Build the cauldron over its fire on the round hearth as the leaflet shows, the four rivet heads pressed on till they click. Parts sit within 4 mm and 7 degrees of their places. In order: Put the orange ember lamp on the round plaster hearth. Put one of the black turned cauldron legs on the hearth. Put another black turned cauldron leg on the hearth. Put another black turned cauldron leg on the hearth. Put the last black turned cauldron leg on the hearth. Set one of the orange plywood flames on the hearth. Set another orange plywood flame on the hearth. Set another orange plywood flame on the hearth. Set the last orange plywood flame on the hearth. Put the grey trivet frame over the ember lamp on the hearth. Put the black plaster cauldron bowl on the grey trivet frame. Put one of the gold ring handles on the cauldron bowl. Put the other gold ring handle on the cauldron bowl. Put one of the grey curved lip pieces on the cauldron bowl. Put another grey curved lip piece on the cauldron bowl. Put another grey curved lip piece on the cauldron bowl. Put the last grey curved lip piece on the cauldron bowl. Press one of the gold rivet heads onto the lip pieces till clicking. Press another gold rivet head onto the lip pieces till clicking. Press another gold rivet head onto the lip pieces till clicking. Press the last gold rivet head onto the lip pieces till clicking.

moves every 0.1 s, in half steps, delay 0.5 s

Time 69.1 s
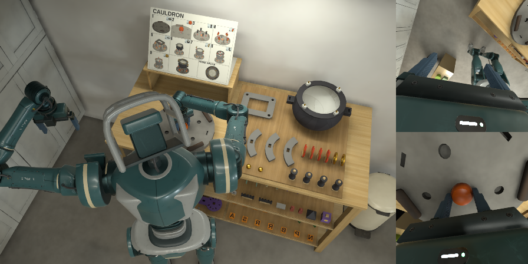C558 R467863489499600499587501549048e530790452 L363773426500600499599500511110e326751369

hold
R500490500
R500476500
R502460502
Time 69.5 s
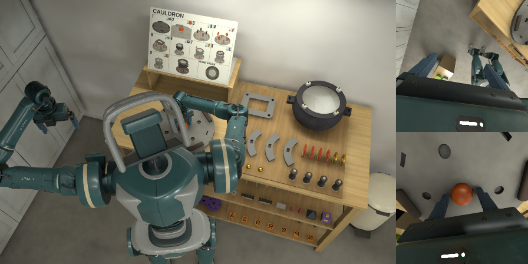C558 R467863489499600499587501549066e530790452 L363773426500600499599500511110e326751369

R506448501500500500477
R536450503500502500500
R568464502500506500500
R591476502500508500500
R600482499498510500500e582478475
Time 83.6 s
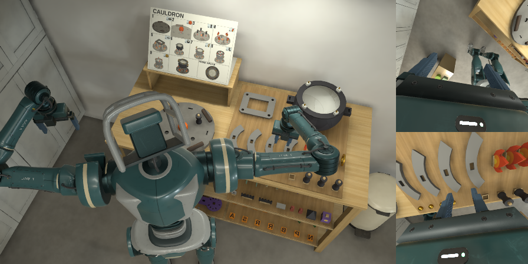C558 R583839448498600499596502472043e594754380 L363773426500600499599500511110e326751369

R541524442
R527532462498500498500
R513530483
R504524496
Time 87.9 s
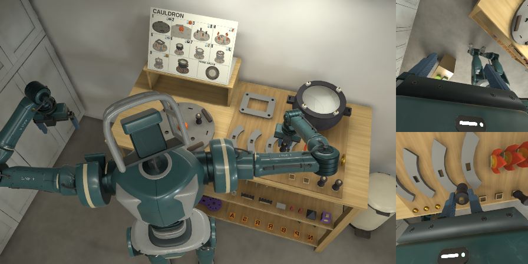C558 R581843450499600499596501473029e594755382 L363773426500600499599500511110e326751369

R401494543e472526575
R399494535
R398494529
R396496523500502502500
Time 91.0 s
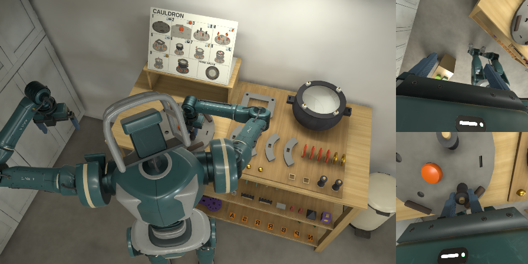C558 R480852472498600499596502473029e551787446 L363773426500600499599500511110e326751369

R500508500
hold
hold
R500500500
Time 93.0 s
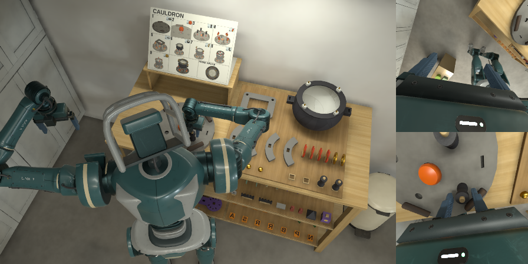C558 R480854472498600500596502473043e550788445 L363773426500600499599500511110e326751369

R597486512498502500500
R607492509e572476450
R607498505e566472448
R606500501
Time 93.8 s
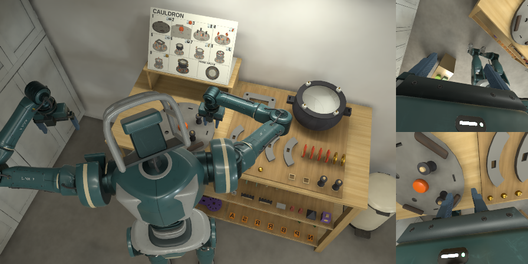C558 R506840475498600500596502472043e568779437 L363773426500600499599500511110e326751369

R607500479
R606500475
R602500469
R599498463
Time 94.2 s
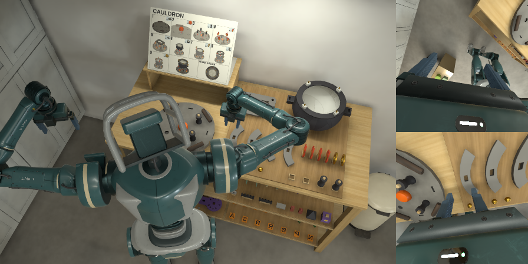C558 R529839474497600500596502472043e581774423 L363773426500600499599500511110e326751369

R599498459
R598498453
R596498450
R593498444
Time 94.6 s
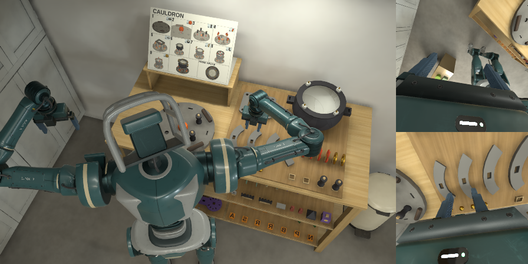C558 R553839469498600500596502472043e590768408 L363773426500600499599500511110e326751369

R589500440e503474440
R585498436
R583498433498500498500
R582498429
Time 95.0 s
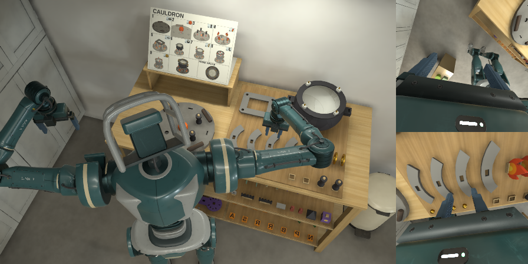C558 R575839459498600500596502472043e594760393 L363773426500600499599500511110e326751369

R578498425
R575500421
R573502419e490486453
R566506422
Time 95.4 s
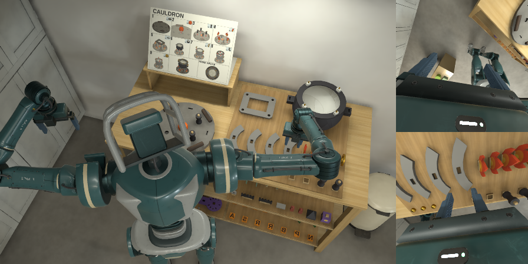C558 R594839446498600500596502472043e594754379 L363773426500600499599500511110e326751369

R558512425
R545522440
R529532459
R514530479
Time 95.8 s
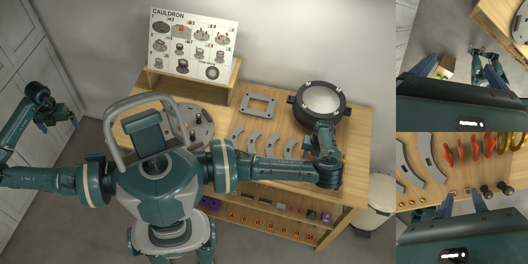C558 R611839429499600499596501472043e592748368 L363773426500600499599500511110e326751369

R506522495
R500512500
hold
hold
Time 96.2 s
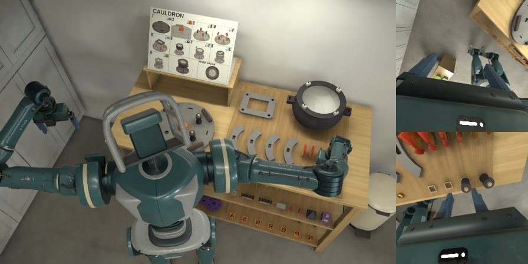C558 R623842414499600499596501472043e591747361 L363773426500600499599500511110e326751369

R500500500
hold
hold
R500512502
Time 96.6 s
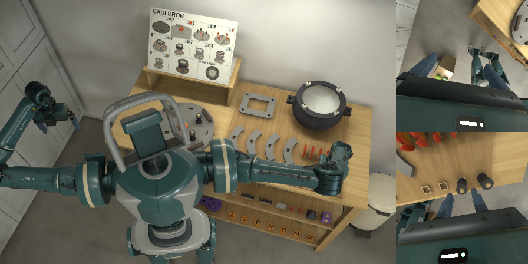C558 R624847413499600499596501472043e591748362 L363773426500600499599500511110e326751369

R502524504
R502532504
R500536502
R500532500
R500526500
R500514498
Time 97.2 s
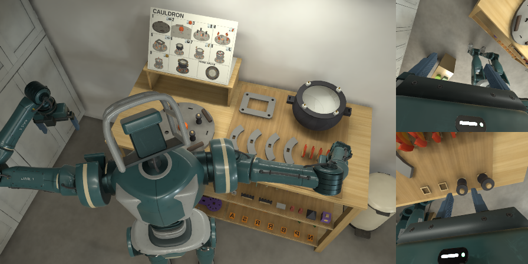C558 R624849413499600499596501472043e591748363 L363773426500600499599500511110e326751369

hold
hold
R500500500502500500460
R500500500502500500460
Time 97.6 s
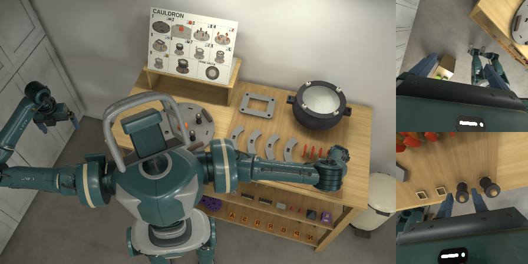C558 R624856413499600499596501472043e593751367 L363773426500600499599500511110e326751369

R500500500500500500461
hold
hold
hold
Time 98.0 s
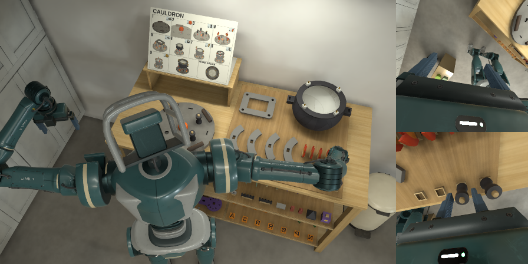C558 R624857413499600499596501472043e593752368 L363773426500600499599500511110e326751369

R500488500
R500470500
R500450500
R496436504
R483442517e492486477
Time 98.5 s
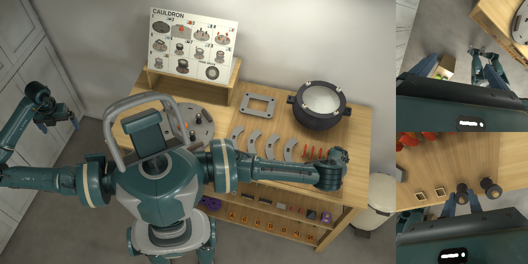C558 R624857413499600500596501472029e593752367 L363773426500600499599500511110e326751369

R467456535
R447472555
R432482568
R422490573
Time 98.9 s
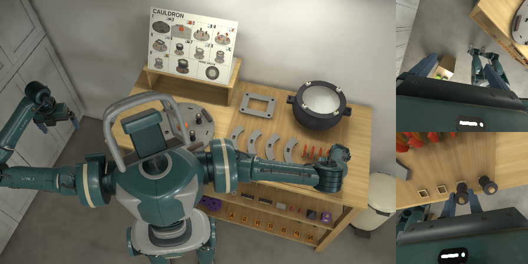C558 R624851413499600500596501472029e592749364 L363773426500600499599500511110e326751369

R420494573
R418496571
R416496572
R414498570
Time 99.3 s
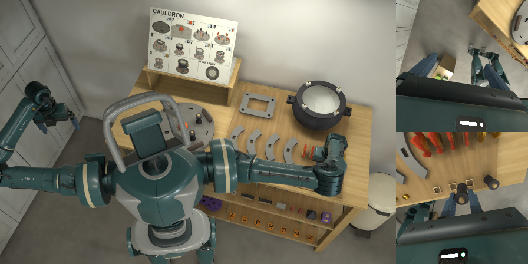C558 R617840420499600500596501472029e591747362 L363773426500600499599500511110e326751369

R413498566
R411496566
R411496564
R411496562
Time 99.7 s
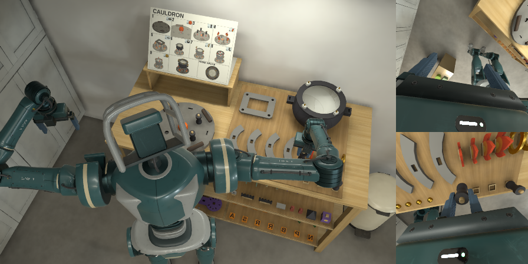C558 R599838437499600499596501472029e593749371 L363773426500600499599500511110e326751369

R409496560
R407496558
R409496558
R406496554e471528583
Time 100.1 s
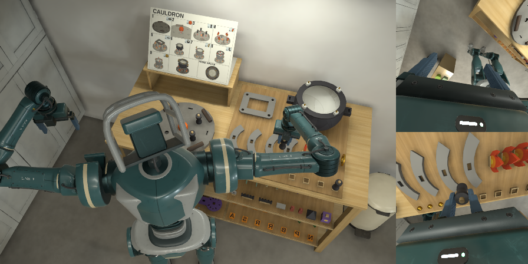C558 R580838451499600499596501472029e594755383 L363773426500600499599500511110e326751369

R404496552e465526581
R404494552
R404498548500498502500
R404496546
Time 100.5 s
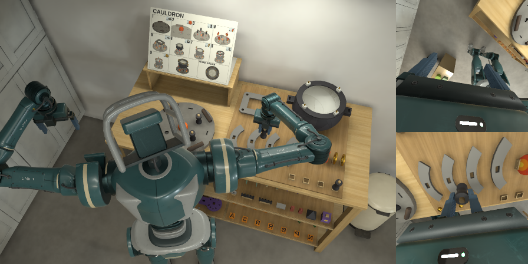C558 R560837465499600499596501472029e592764400 L363773426500600499599500511110e326751369

R401494545
R399494543
R397496541e428510568
R399496539e423504565
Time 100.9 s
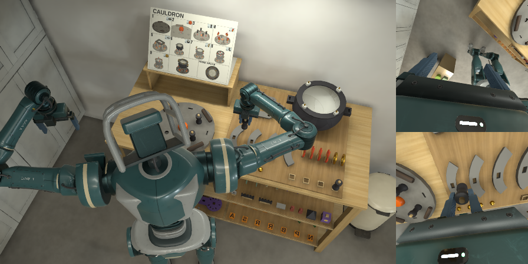C558 R539836477499600499596500472029e584771418 L363773426500600499599500511110e326751369

R397496537
R397498535
R399498535
R396502531
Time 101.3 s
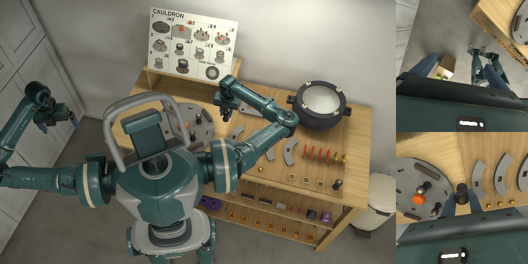C558 R517835487498600499596501473029e571776435 L363773426500600499599500511110e326751369

R396506529
R396512527
R398518525e391498519
R408530522
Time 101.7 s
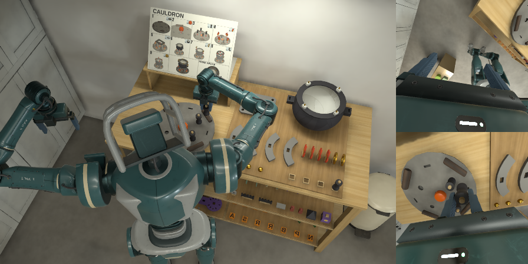C558 R494834495499600499596501473029e553778448 L363773426500600499599500511110e326751369

R425538517502500500500
R455552508
R482556506
R498546502
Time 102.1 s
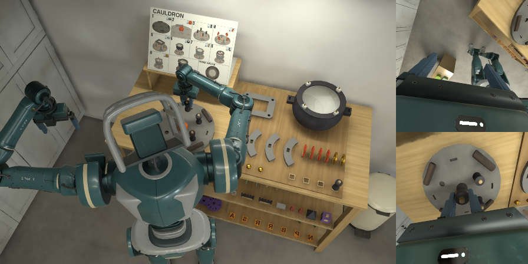C558 R471835502498600498596501473029e530779456 L363773426500600499599500511110e326751369

R500530500
R500514500
R500504500
hold
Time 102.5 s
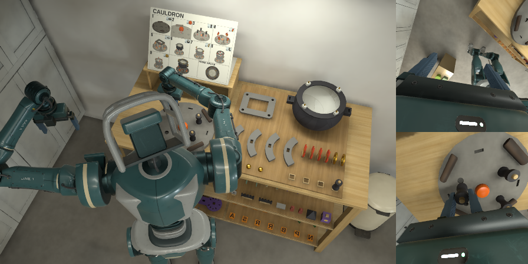C558 R455844506499600499596501473029e510781456 L363773426500600499599500511110e326751369

hold
hold
R502502500
R502506504
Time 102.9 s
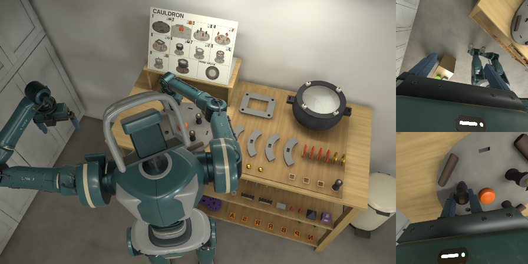C558 R454851506499600499596501473029e508784455 L363773426500600499599500511110e326751369

R502510504
R500510502
R500510500502500500500
R500512500
R500512500
R500512500
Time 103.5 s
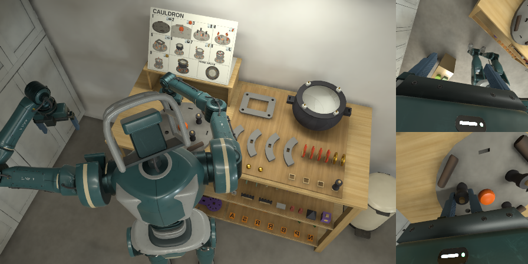C558 R454852506499600499596501473029e508784455 L363773426500600499599500511110e326751369

R500510500
R500508500
hold
hold
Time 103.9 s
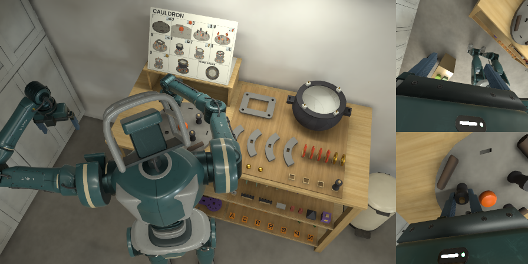C558 R454854506498600500596501473029e507785454 L363773426500600499599500511110e326751369

R500500500
hold
hold
hold
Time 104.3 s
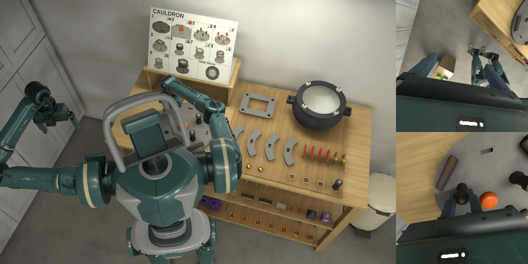C558 R454856506499600500596501473029e506786454 L363773426500600499599500511110e326751369

R500500502500500500514
hold
R500500500
hold
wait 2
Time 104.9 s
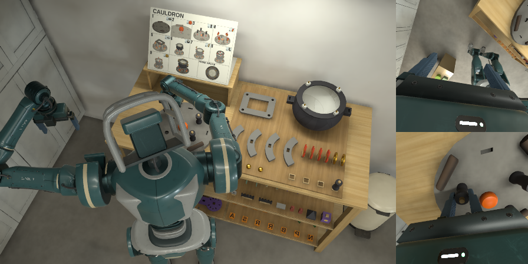C558 R454856506499600500596501473029e507786454 L363773426500600499599500511110e326751369

R500490500
R500476500
R500456500
R506442499
R526446494
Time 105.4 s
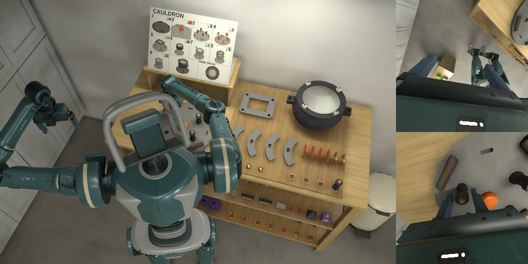C558 R454856506499600500596501473043e506786454 L363773426500600499599500511110e326751369

R549460488
R575474481
R592484476498500500500e606496491
R602494469e609496483
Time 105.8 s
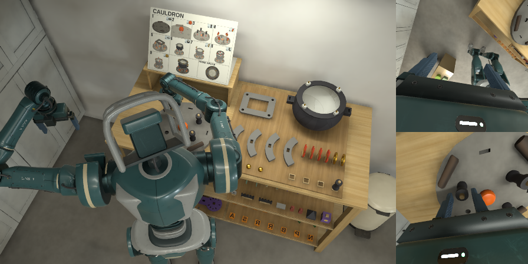C558 R454850506499600500596501473043e508784455 L363773426500600499599500511110e326751369

R602498469
R602502467
R601502465
R601500465
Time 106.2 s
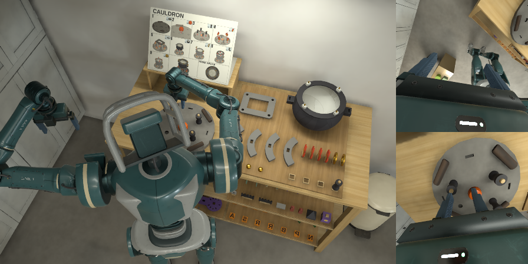C558 R465841504499600500596501473043e523782456 L363773426501600499599500511110e326751369

R601500463
R599500463e580482447
R599498463
R599498461
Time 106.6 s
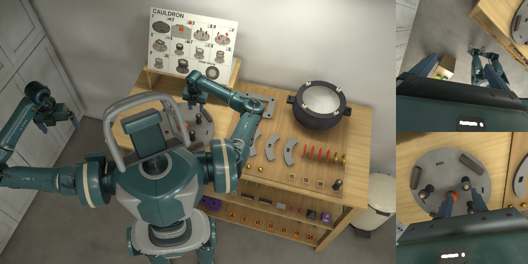C558 R487840497499600500596501473043e546782450 L363773426501600499599500511110e326751369

R597500458
R597500458
R597498458
R596498454
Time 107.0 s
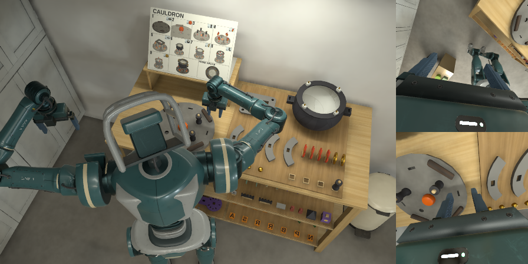C558 R510840489499600500596501473043e566780439 L363773426501600499599500511110e326751369

R596498454
R594500452
R594500452
R594498450
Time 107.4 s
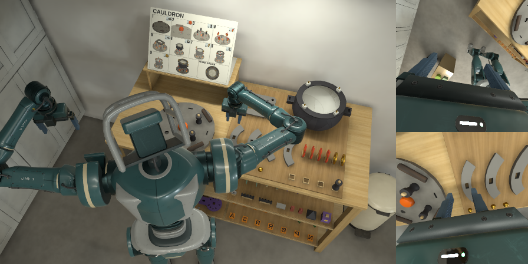C558 R531839480499600500596501473043e581775423 L363773426500600499599500511110e326751369

R594498448
R594498446
R592498446
R592498444e503470440
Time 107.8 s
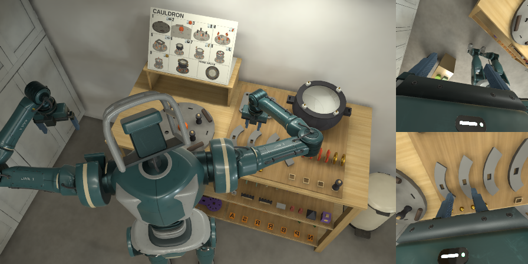C558 R553839469499600500596501473043e590768406 L363773426500600499599500511110e326751369

R592498444
R589498442
R589500438
R585498440
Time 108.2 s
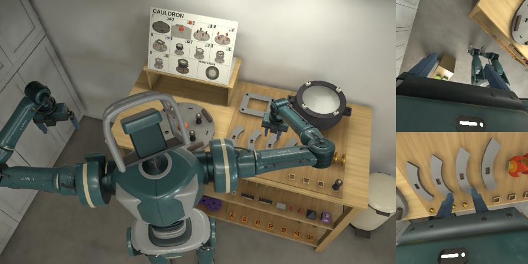C558 R573839458499600500596501473043e594758390 L363773426500600499599500511110e326751369

R587498438
R585498436
R585498436e495498470
R585498434
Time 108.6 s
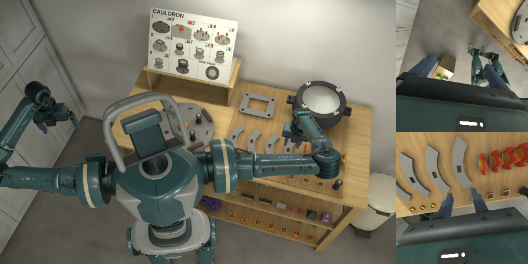C558 R594838445499600500596501473043e594751377 L363773426500600499599500511110e326751369

R583500435
R579506435498500498500
R573514439
R554524453
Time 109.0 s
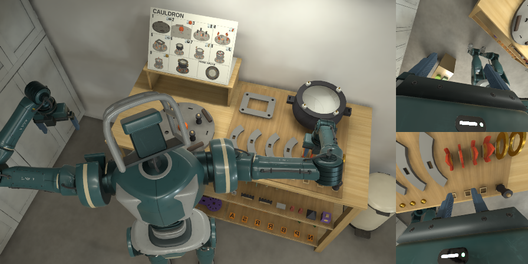C558 R613838431498600500596502473043e592747369 L363773426500600499599500511110e326751369

R535532469
R519530484
R504522498
R500512500
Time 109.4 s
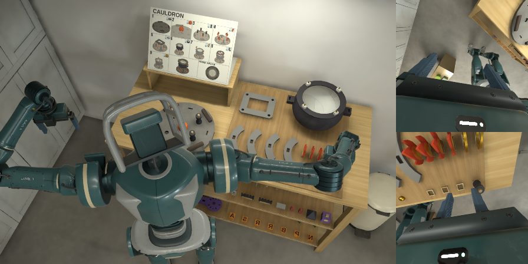C558 R631838417499600500596501473043e592747365 L363773426500600499599500511110e326751369

R500504500
hold
hold
hold
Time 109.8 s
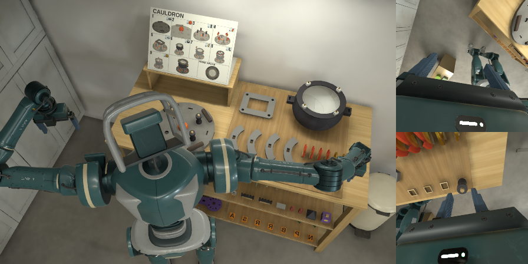C558 R640845409499600500596501473043e593751367 L363773426500600499599500511110e326751369

R498512498
R495526494500502502500
R498534496
R500538500
R500536502
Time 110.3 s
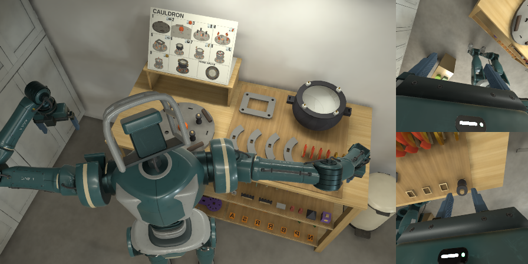C558 R640846409499600499596501473043e593751367 L363773426500600499599500511110e326751369

R500528500
R500514500
R500504498
hold
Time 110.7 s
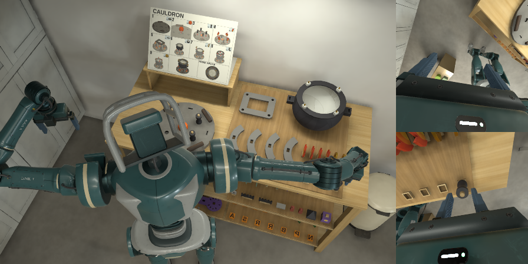C558 R639852409498600500596502472043e593753369 L363773426500600499599500511110e326751369

R500500500500500500460
R500500500500500500460
R500500500500500500462
hold
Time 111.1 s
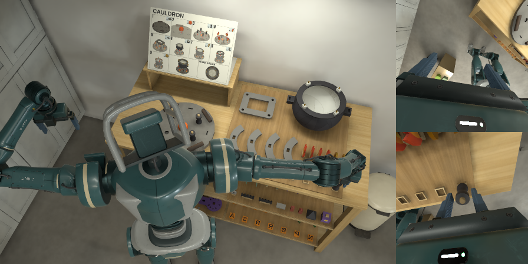C558 R639857409498600500596502472043e594756373 L363773426500600499599500511110e326751369

hold
hold
R500486500
R500470502
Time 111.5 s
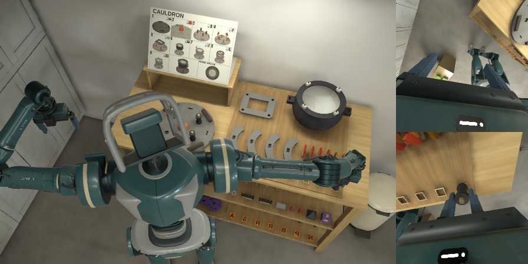C558 R639857409498600500596502472029e594756372 L363773426500600499599500511110e326751369

R494456505
R483446515
R465444535
R445450555500500500500
R433458566
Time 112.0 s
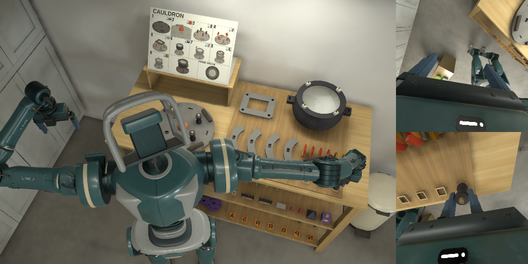C558 R639855409498600500596502472029e594755372 L363773426500600499599500511110e326751369

R428464568
R424470569
R420476569
R416480570
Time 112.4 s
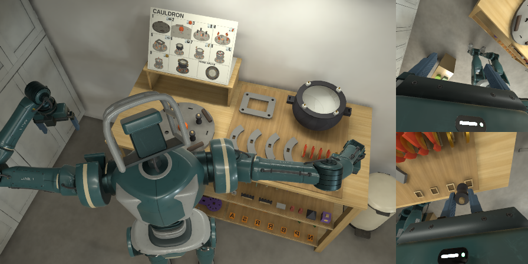C558 R633843415499600500596501472029e593750367 L363773426500600499599500511110e326751369

R415484566e506516524
R413488562
R411490562
R411494560
